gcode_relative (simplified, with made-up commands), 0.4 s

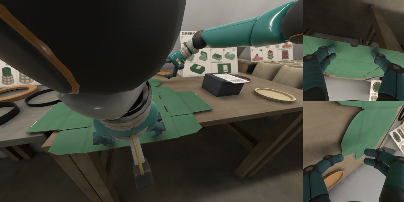R 722 -222 832, 38 61 -69, -7 77 64, 44, tips 0 -31 131, 12 30 131, -12 30 131. L 363 -24 798, 48 -3 -88, -4 100 -6, 85, tips 0 52 146, 12 -50 147, -12 -51 147. Base. Head -15 31. Camera 190 -23 994, 83 -22 -52, -26 -97 0

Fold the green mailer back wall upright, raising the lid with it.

T1 G91 G1 X0.8 Y-0.2 Z-14.2 A0.4 B-0.1 C0.0 S41.1
T1 M100 (thumb) 0.0 -1.4 -2.6
T1 M100 (index) 0.0 1.2 1.3
T1 M100 (middle) 0.0 1.2 1.3
T2 G91 G1 X-0.1 Y0.4 Z-5.7 A0.0 B0.0 C0.0 S85.1
